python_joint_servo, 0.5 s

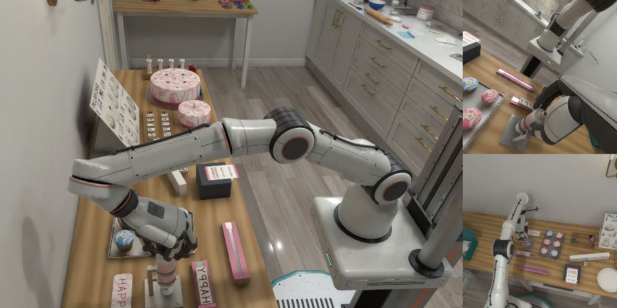R joints -11 55 48 -53 147 133, 636 120 978, 0 -1 -100, -100 1 0, 36, tips 21 37 176, 35 89 178, 9 98 178, -14 61 80, -31 59 72. Torso joints 541. Base. Camera 579 708 1734, -11 -79 -60, -99 8 8
arm.servo_j([-0.200, 0.967, 0.843, -0.917, 2.574, 2.322])
arm.gripper.move(0.036)
arm.move_thumb(0.021, 0.037, 0.176)
arm.move_index(0.035, 0.089, 0.178)
arm.move_middle(0.009, 0.098, 0.178)
arm.move_ring(-0.014, 0.061, 0.080)
arm.move_little(-0.031, 0.059, 0.072)
torso.move(0.541)
base.move(0.000, 0.000, 0.000)

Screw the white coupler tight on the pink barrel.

arm.servo_j([-0.202, 0.967, 0.840, -0.904, 2.571, 2.333])
arm.gripper.move(0.044)
arm.move_thumb(0.021, 0.032, 0.177)
arm.move_index(0.034, 0.094, 0.177)
arm.move_middle(0.009, 0.102, 0.178)
arm.move_ring(-0.014, 0.060, 0.080)
arm.move_little(-0.030, 0.059, 0.072)
